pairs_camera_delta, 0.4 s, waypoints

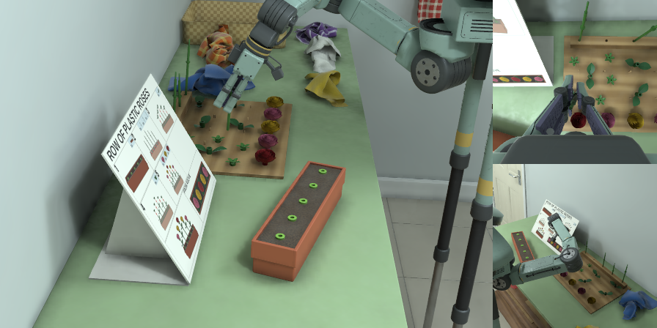R -50 -148 1716, -49 76 43, 9 -44 89, 6. Base. Camera 806, 3 -90 -44

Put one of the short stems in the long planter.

position x=+85 y=+29 z=-53 rotation rx=+0.2 ry=-0.2 rz=+0.5 grip=-6 | base forward=+0 left=+0 turn_left=+0.0
